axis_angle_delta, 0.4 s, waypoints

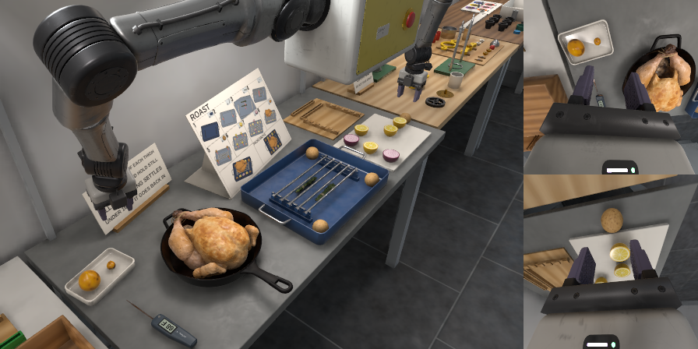R 111 -679 123, 0 -1 -100, -100 -5 0, 56. L 266 533 230, 30 -6 -95, -22 -98 0, 50. Base. Camera -490 858 875, 54 -60 -60, -74 -67 0

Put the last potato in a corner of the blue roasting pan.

right position: -0.2 -0.6 0.0; rotation: 0.00 0.01 -1.00 1.2
left position: 0.0 0.0 0.0; rotation: 0.95 0.17 0.25 0.1
base: 0.0 0.0 0.0
